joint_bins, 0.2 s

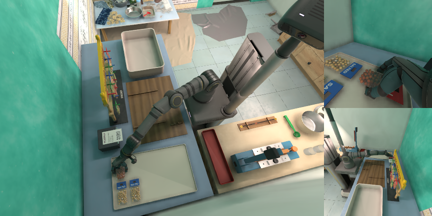R joints -14 81 39 36 -48 21 56, 675 366 16, 4 58 -82, 100 -4 2, 36, tips 13 6 104, 12 72 105, 5 36 62. Torso joints 463. Base. Camera 489 485 1001, -13 -42 -90, -97 23 3

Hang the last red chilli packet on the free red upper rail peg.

128 128 128 128 128 128 128 57 128 128 128 128 126 128 128 128 128 128 128 128 128
